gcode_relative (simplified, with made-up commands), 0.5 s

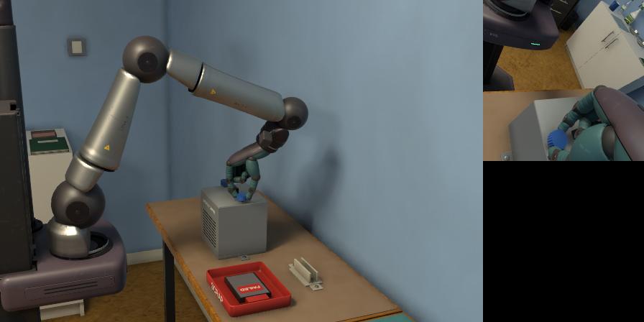R 446 -3 1004, 0 0 -100, -74 67 0, 9, tips 15 29 124, 15 64 125, 6 43 71, -10 40 63, -21 39 57. Camera -39 -1246 1493, 35 89 -29, 93 -36 1

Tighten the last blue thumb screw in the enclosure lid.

G91 G1 X-0.6 Y0.0 Z0.0 A-0.3 B0.2 C-58.0 S0.0
M100 (index) -0.9 0.7 -0.1
M100 (middle) 0.1 0.2 -4.3
M100 (ring) 0.1 0.9 -3.9
M100 (little) -0.7 0.5 -2.6
